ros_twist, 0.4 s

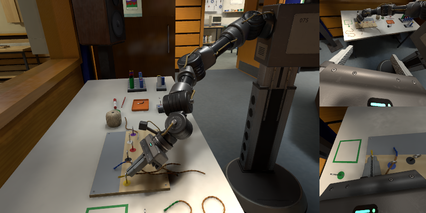R 612 -750 45, 29 -72 -63, -93 -37 0, 3. L 540 59 447, -21 -82 -53, -96 28 -7, 110. Camera 1092 -618 492, -91 -7 -42, -6 100 -2

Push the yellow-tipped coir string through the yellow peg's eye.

right_twist: {linear: {x: 0.001, y: -0.001, z: -0.001}, angular: {x: 0.00, y: 0.00, z: 0.00}}
right_gripper: {position: 0.000}
left_twist: {linear: {x: 0.000, y: 0.000, z: 0.000}, angular: {x: 0.00, y: 0.00, z: 0.00}}
left_gripper: {position: 0.110}
